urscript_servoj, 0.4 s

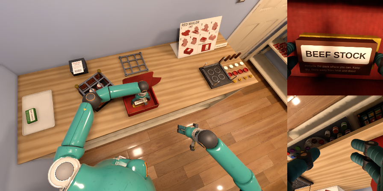R joints 76 75 -43 125 89 -93 -38, 423 -217 231, 31 8 -95, -26 97 0, 46, tips 0 -32 145, 12 32 147, -12 32 147. L joints 86 37 -75 70 86 -82 3, 553 109 39, 0 -1 -100, -68 74 -1, 118, tips 0 69 145, 12 -67 146, -12 -66 147. Torso joints 481. Base. Camera 191 20 974, 40 8 -91, 38 -92 8
servoj([1.3268, 1.3090, -0.7461, 2.1867, 1.5464, -1.6154, -0.6582]) # right
rq_move(161) # right
set_thumb([0.000, -0.032, 0.145]) # right
set_index([0.012, 0.032, 0.147]) # right
set_middle([-0.012, 0.032, 0.147]) # right
servoj([1.4933, 0.6389, -1.3097, 1.2167, 1.5005, -1.4341, 0.0518]) # left
rq_move(16) # left
set_thumb([0.000, 0.069, 0.145]) # left
set_index([0.012, -0.067, 0.146]) # left
set_middle([-0.012, -0.066, 0.147]) # left
set_torso([0.481])
set_base([0.000, 0.000, 0.0000])

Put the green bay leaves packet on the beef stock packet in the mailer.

rq_move(162) # right
set_thumb([0.000, -0.032, 0.146]) # right
servoj([1.5165, 0.6508, -1.3148, 1.2318, 1.5207, -1.4455, 0.0606]) # left
rq_move(9) # left
set_thumb([0.000, 0.070, 0.145]) # left
set_index([0.012, -0.069, 0.147]) # left
set_middle([-0.012, -0.068, 0.147]) # left
set_base([0.000, 0.000, 0.0003])
